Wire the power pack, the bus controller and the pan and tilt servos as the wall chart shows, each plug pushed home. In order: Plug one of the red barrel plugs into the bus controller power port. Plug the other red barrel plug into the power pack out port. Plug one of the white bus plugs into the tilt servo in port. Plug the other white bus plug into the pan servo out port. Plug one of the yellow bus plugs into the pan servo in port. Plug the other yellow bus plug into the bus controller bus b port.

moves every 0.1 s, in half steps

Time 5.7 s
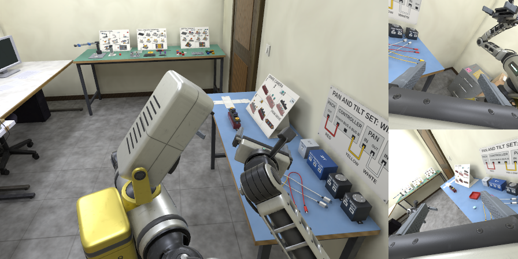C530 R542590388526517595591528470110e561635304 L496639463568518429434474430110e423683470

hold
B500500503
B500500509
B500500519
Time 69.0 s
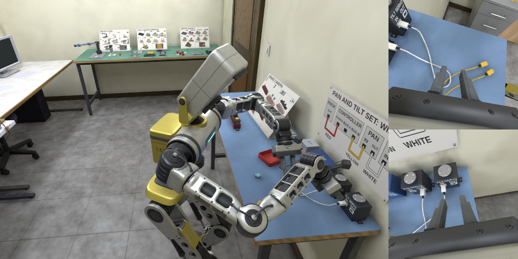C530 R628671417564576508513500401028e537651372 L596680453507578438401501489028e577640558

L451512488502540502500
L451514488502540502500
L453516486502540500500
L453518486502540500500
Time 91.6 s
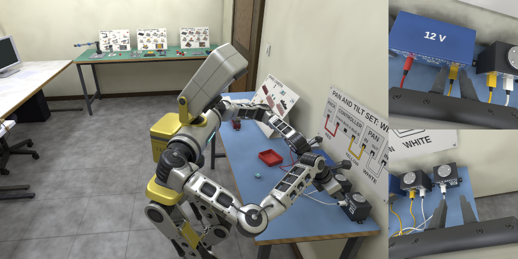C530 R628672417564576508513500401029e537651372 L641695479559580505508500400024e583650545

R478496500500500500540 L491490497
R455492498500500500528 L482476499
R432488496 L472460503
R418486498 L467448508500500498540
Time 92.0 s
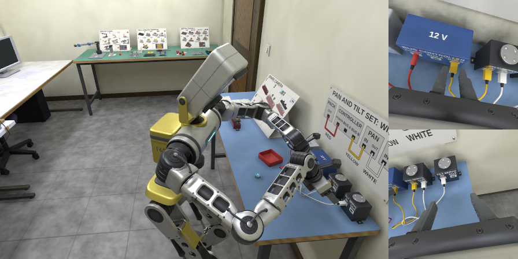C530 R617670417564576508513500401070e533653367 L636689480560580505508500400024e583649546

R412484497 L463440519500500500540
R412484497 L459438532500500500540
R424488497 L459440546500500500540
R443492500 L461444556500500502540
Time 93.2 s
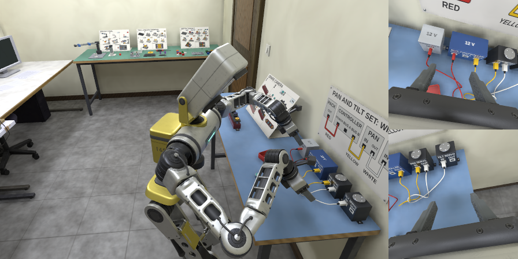C530 R598666416564576508513500401070e524654358 L620666501560580505508500400070e569636567

hold
hold
hold
hold
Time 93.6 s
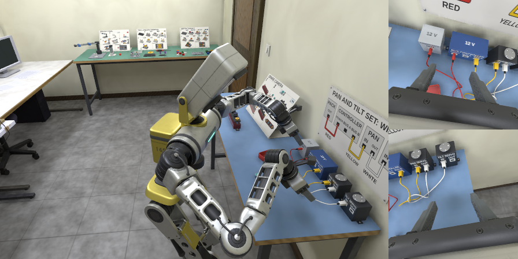C530 R598666416564576508513500401070e524654358 L620666501560580505508500400070e569636567

hold
hold
hold
hold
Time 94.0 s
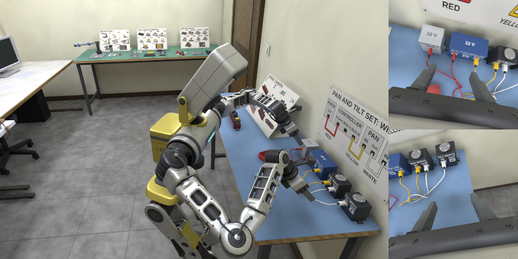C530 R598666416564576508513500401070e524654358 L620666501560580505508500400070e569636567

done
